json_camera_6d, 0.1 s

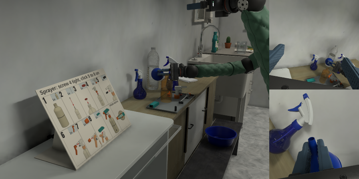R 161 -111 1723, -100 2 2, -2 -98 17, 14. L 255 -318 1011, -54 -17 83, 84 -19 51, 110. Base. Camera 535, 0 -96 -28
{"right": {"position": [0.161, -0.111, 1.723], "rotation": [-0.022, -0.172, -0.985, -0.020, -0.985, 0.172], "gripper": 0.014}, "left": {"position": [0.255, -0.318, 1.011], "rotation": [-0.074, -0.967, -0.242, 0.839, -0.191, 0.510], "gripper": 0.110}, "base": [0.000, 0.000, 0.000]}

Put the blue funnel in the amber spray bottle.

{"right": {"position": [0.191, -0.122, 1.693], "rotation": [0.049, 0.228, -0.973, 0.014, -0.974, -0.227], "gripper": 0.000}, "left": {"position": [0.256, -0.318, 1.011], "rotation": [-0.072, -0.968, -0.242, 0.839, -0.190, 0.510], "gripper": 0.110}, "base": [0.000, 0.000, 0.000]}
